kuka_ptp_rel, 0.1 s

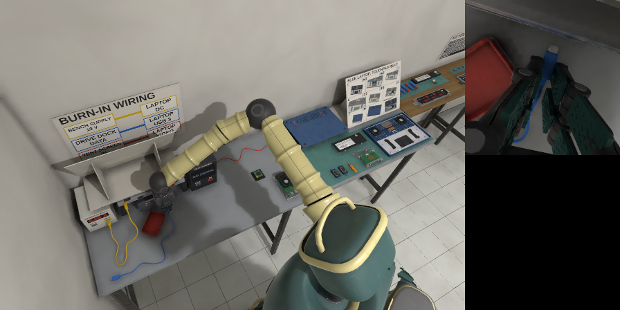R joints 111 27 50 98 101 59 -88, 780 -102 53, 8 -4 -100, -50 -87 -1, 12. Torso joints 626. Base. Camera 175 324 1325, 32 -53 -79, -83 -55 3

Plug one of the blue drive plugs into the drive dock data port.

PTP_REL {A1 -0.07, A2 0.00, A3 0.04, A4 -0.30, A5 0.10, A6 0.06, A7 -0.29}
GRIP(0.0)
